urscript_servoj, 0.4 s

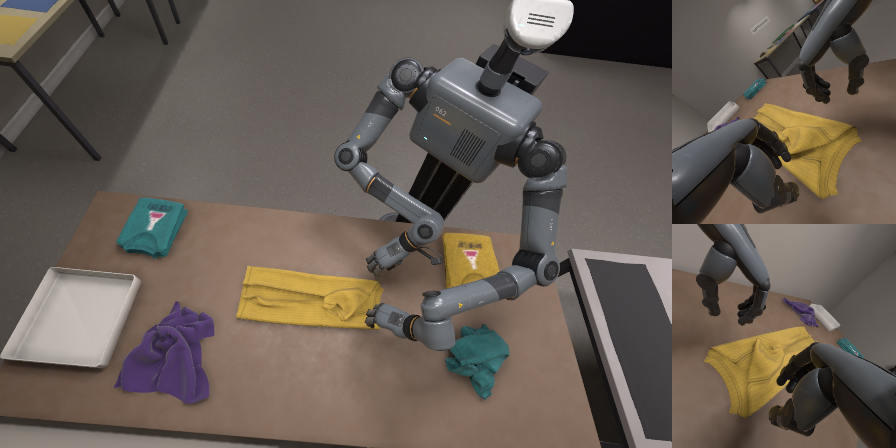R joints 45 14 -78 101 11 -109 113, 458 74 122, 2 -1 -100, 89 -46 2, 29, tips 17 24 124, 26 70 125, 6 70 125, -15 70 121. L joints 31 43 -28 90 81 -72 -49, 587 175 124, 0 -3 -100, -23 97 -3, 29, tips 17 -24 123, 26 -69 125, 6 -69 124, -15 -69 121. Torso joints 741. Base. Camera 891 159 1085, -41 -28 -87, -67 74 7
servoj([0.7914, 0.2367, -1.3565, 1.7662, 0.1895, -1.9048, 1.9646]) # right
rq_move(179) # right
set_thumb([0.017, 0.024, 0.124]) # right
set_index([0.026, 0.070, 0.125]) # right
set_middle([0.006, 0.070, 0.125]) # right
set_ring([-0.015, 0.070, 0.121]) # right
servoj([0.5448, 0.7450, -0.4966, 1.5719, 1.4142, -1.2518, -0.8631]) # left
rq_move(179) # left
set_thumb([0.017, -0.024, 0.123]) # left
set_index([0.026, -0.069, 0.125]) # left
set_middle([0.006, -0.069, 0.124]) # left
set_ring([-0.015, -0.069, 0.121]) # left
set_torso([0.741])
set_base([0.000, 0.000, 0.0000])

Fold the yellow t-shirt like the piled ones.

servoj([0.7717, 0.2062, -1.4683, 1.5865, 0.1391, -1.7446, 2.0352]) # right
rq_move(176) # right
set_index([0.025, 0.070, 0.125]) # right
servoj([0.4957, 0.6734, -0.5246, 1.4440, 1.4102, -1.1514, -1.0036]) # left
rq_move(177) # left
set_index([0.025, -0.069, 0.125]) # left
set_ring([-0.015, -0.070, 0.121]) # left
set_base([0.000, 0.000, 0.0001])
